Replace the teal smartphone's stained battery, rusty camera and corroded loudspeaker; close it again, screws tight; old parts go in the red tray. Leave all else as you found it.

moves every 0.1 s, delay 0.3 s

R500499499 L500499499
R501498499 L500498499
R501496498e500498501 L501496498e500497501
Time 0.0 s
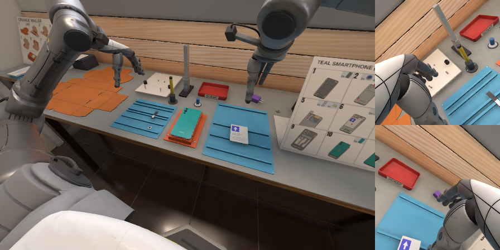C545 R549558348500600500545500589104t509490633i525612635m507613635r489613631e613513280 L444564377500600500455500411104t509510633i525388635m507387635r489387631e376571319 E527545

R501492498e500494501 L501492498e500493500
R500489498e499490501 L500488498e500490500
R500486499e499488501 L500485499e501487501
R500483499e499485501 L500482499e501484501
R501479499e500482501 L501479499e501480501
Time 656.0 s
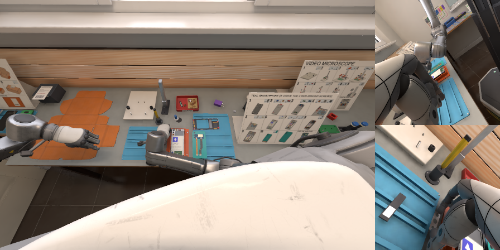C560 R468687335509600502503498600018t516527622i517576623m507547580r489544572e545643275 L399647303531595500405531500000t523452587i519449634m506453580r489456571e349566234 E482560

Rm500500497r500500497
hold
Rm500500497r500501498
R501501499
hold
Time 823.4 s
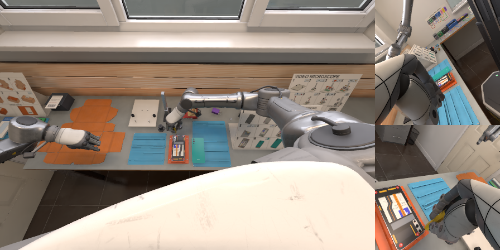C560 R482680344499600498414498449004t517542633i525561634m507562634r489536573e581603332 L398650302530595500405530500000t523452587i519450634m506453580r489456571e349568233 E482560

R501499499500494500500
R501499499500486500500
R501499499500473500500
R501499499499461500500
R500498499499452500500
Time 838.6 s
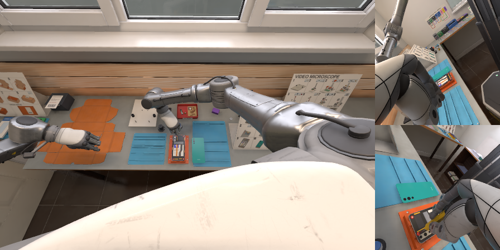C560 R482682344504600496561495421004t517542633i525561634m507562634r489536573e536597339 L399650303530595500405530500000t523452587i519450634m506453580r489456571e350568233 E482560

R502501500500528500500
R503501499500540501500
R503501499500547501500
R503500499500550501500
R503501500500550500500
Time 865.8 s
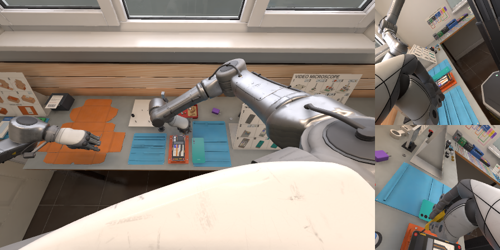C560 R494679343503600500599497485004t517542633i525561635m507563634r489536573e540585346 L399650303530595500405530500000t523452587i519450634m506453580r489456571e350568233 E482560

R499499502501500498500
R499501501
R500502500
R501503499
R501503499
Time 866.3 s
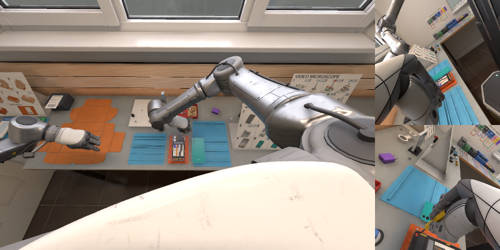C560 R494679344505600501599495487004t517542633i525561635m507563634r489536573e538585345 L399650302530595500405530500000t523452587i519450634m506453580r489456571e349568233 E482560

hold
hold
hold
R502500499
hold
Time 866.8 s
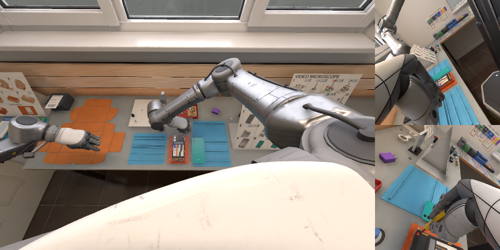C560 R494681344505600501599495487004t517542633i525561635m507563634r489536573e538586345 L399650302530595500405530500000t523452587i519450634m506453580r489456571e350568233 E482560

R502501499
R501503499
R501502499
hold
R502500500500506500500
R502501500500517500500
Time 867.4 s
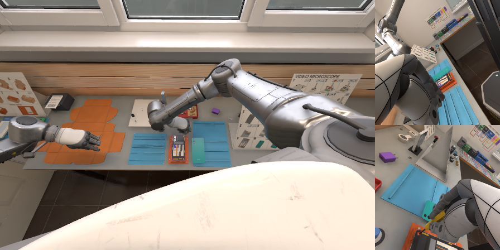C560 R494682344505600501599495487004t517542633i525561635m507563634r489536573e538587345 L399650303530595500405530500000t523452587i519450634m506453580r489456571e350568233 E482560

R502501500500532500500
R501501500500545500500
R501501500500553500500
R502501500500557501500
R503501500500557501500
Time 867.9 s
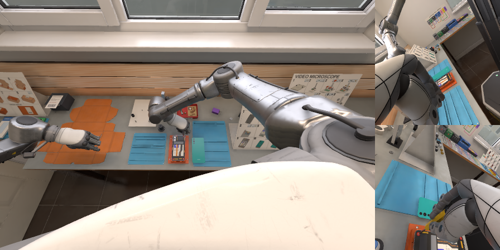C560 R494682344505600499585495448004t517542633i525561635m507563634r489536573e541589344 L399650303530595500405530500000t523452587i519450634m506453580r489456571e350568233 E482560

R503501500500557501500
R503501500500557501500
R503501500500557501500
R503501500500557501500
R503501500501558501500
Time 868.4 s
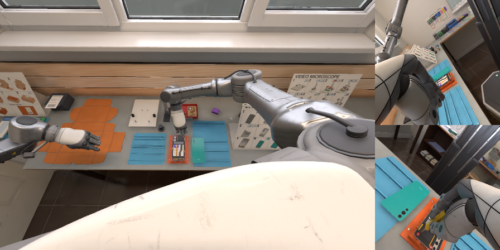C560 R494682344503600496511496401004t517542633i525561635m507563634r489536573e555594343 L399650303530595500405530500000t523452587i519450634m506453580r489456571e350568233 E482560

R503501499501556501500
R503501499501552501500
R502501499501546501500
R501501498501541501500
R501501498501540500500
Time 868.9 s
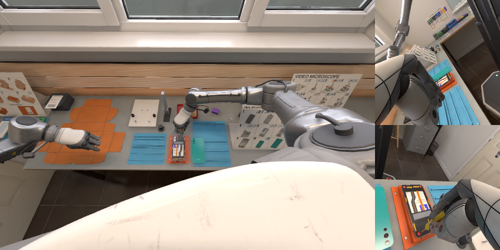C560 R494682344499600497416498445004t517542633i525561635m507563634r489536573e588599333 L398650303530595500405530500000t523452587i519450634m506453580r489456571e349568233 E482560

R501502498501541500500
R501502498501545500500
R501502498501550500500
R501502498501555499500
R502502499501557498500
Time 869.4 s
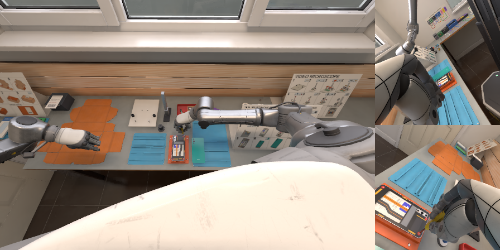C560 R493682344498600498402499517004t517542633i525561635m507563634r489536573e600615311 L398650303530595500405530500000t523452587i519450634m506453580r489456571e349568233 E482560

R502502499501552498500
R502502498502541498500
R501502498502526499500
R502502499501512499500
R502502499500504499500
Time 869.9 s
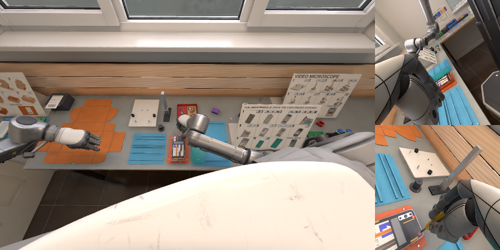C560 R494682344498600499452500588004t517542633i525561635m507563634r489536573e582640276 L398650303530595500405530500000t523452587i519450634m506453580r489456571e349568234 E482560

hold
hold
R501498499
R501497499500499500500
R502495500500492500500
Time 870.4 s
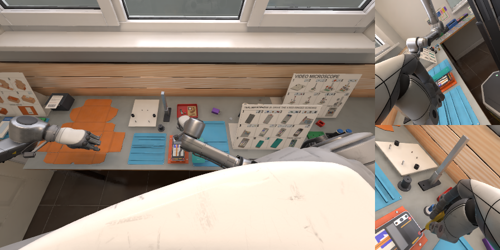C560 R493682344498600500462499593004t517542633i525561635m507563634r489536573e577642272 L398650303530595500405530500000t523452587i519450634m506453580r489456571e349568234 E482560

R502493500500483500500
R502494500500469500500
R501496499499456500500
R502498500499448500500
R501498500499446501500
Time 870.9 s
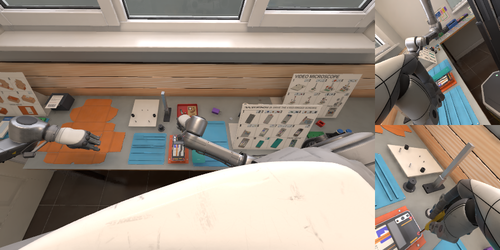C560 R494680344499600500441499581004t517542633i525561635m507563635r489536573e585638280 L398650303530595500405530500000t523452587i519450634m506453580r489456571e350568234 E482560

R502498500498445501500
R502498500498445501500
R503497501498445501500
R503497501498446501500e469451559
R502496500498445500500
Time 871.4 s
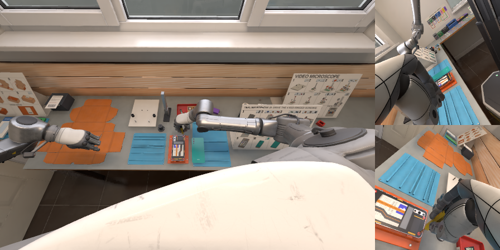C560 R493680343501600500400501507004t517542633i525561635m507562634r489536573e598617310 L398650303530595500405530500000t523452587i519450634m506453580r489456571e349568233 E482560

R500497498498445500500
R499496498498444500500
R500497498498444499500
R500498499499444499500
R500499499499445499500
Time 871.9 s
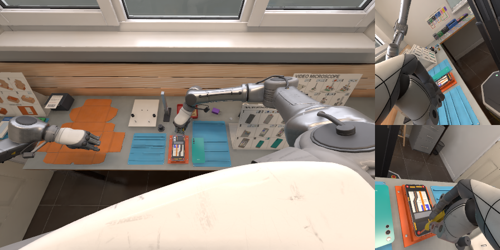C560 R494680343500600500447501415004t517542633i525562635m507562634r489536573e579594339 L398650302530595500405530500000t523452587i519450634m506453580r489456571e349568233 E482560

R501498499500445499500
R501498499500444499500e451490507
R501498499501444498500
R501499499501445498500
R501499499501447499500
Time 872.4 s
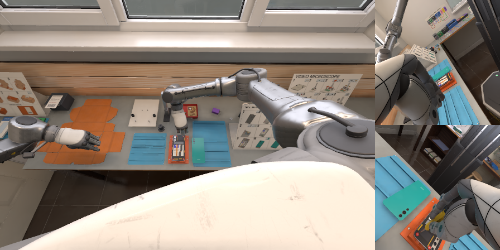C560 R494679343500600500533500406004t517542633i525562635m507562634r489536573e559592343 L398650302530595500405530500000t523452587i519450634m506453580r489456571e350568233 E482560

R502499499500451499500
R502499499500462499500
R501498499501475500500
R501499499501487500500
hold
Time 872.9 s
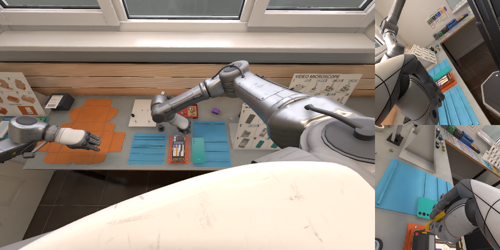C560 R495680343501600501597500475004t517542633i525562635m507563635r489536573e544587345 L399650302530595500405530500000t523452587i519450634m506453580r489456571e350568233 E482560

hold
hold
R499499501500500497500e487495500
R497499502499500495500e479493500
R497500502e482493500
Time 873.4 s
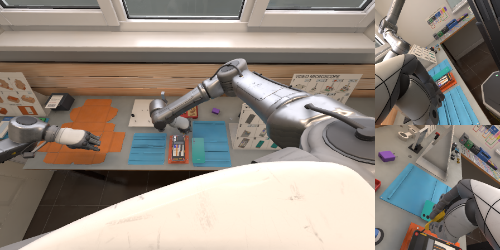C560 R495680343501600501599500486004t517542633i525562635m507563635r489536573e543587345 L399650302530595500405530500000t523452587i519450634m506453580r489456571e350568233 E482560

R500502500e489495500
R501502499
R502502499
R502501499
hold
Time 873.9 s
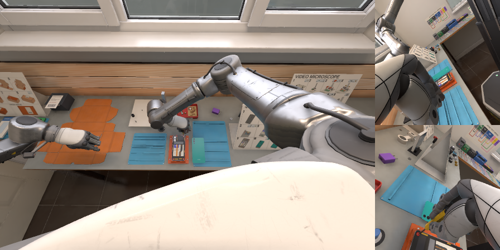C560 R494681344505600500599495486004t517542633i525562635m507563635r489536573e537584346 L399650302530595500405530500000t523452587i519450634m506453580r489456571e350568233 E482560

hold
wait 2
R502500500
R502501500
R502503499
R501504499
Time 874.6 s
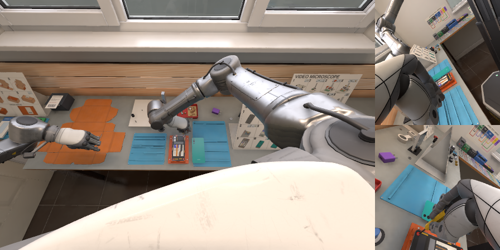C560 R494681344505600500599495486004t517542633i525562635m507563635r489536573e537584346 L399650302530595500405530500000t523452587i519450634m506453580r489456571e350568233 E482560

R501503499
R501502499500502500500
R501502500500511500500
R502502500500522500500
R502501500500536500500
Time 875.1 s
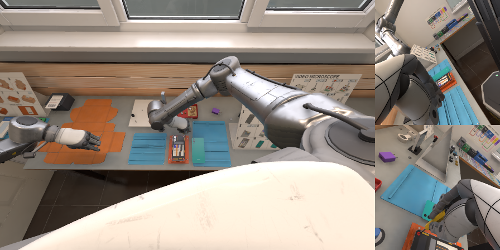C560 R494682344505600501599495486004t517542633i525561635m507562634r489536573e536585346 L399650303530595500405530500000t523452587i519450634m506453580r489456571e350568233 E482560

R502501500500546501500
R502501499500552501500
R502501500500553500500
R502501500500553500500
R502501500500553501500
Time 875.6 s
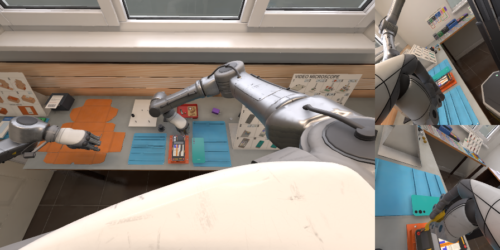C560 R494682344504600498569495428004t517542633i525562635m507562634r489536573e544589345 L399650303530595500405530500000t523452587i519450634m506453580r489456571e350568233 E482560

R503501499500553501500
R503501499500553501500
R503501500500553501500
R503501500501553501500
R502501499501552501500
